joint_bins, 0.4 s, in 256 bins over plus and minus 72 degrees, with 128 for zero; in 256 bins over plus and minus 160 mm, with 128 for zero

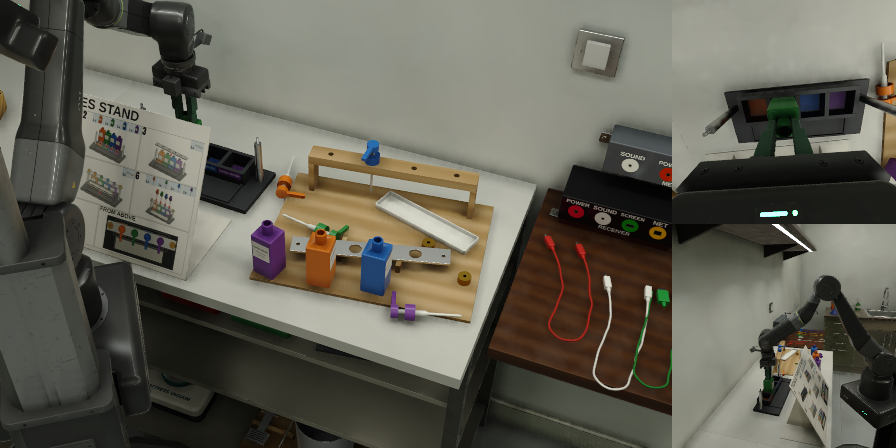R joints 25 46 79 0 55 15, 525 -287 978, 0 0 -100, -64 -77 0, 21. Torso joints 533. Base. Camera -1065 -189 2095, 71 -19 -67, -25 -97 1

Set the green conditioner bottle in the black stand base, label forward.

128 129 128 128 127 128 46 128 128 128 128
